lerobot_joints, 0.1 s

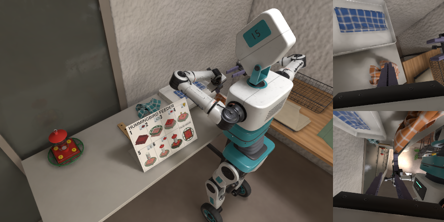R joints 88 87 -112 97 4 74 -115, 385 -265 250, 12 99 0, -99 12 0, 45. L joints 106 12 -105 113 -99 47 101, 374 -131 166, 18 -50 -85, -16 -87 47, 2. Torso joints 400. Base. Camera -314 923 1120, 56 -46 -69, -64 -77 0
{"right_j1.pos": 87.6, "right_j2.pos": 87.5, "right_j3.pos": -112.3, "right_j4.pos": 97.0, "right_j5.pos": 3.9, "right_j6.pos": 74.3, "right_j7.pos": -115.5, "right_grip.pos": 35, "left_j1.pos": 106.2, "left_j2.pos": 12.0, "left_j3.pos": -104.7, "left_j4.pos": 113.0, "left_j5.pos": -98.6, "left_j6.pos": 46.5, "left_j7.pos": 101.0, "left_grip.pos": 1, "t1.pos": 400.4, "forward.pos": 0.0, "left.pos": 0.0, "turn_left.pos": 0.0}

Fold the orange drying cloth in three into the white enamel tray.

{"right_j1.pos": 87.7, "right_j2.pos": 87.5, "right_j3.pos": -112.2, "right_j4.pos": 97.0, "right_j5.pos": 3.8, "right_j6.pos": 74.3, "right_j7.pos": -115.4, "right_grip.pos": 35, "left_j1.pos": 109.7, "left_j2.pos": 13.9, "left_j3.pos": -102.6, "left_j4.pos": 114.2, "left_j5.pos": -93.1, "left_j6.pos": 48.6, "left_j7.pos": 91.5, "left_grip.pos": 0, "t1.pos": 400.1, "forward.pos": 0.0, "left.pos": 0.0, "turn_left.pos": 0.0}
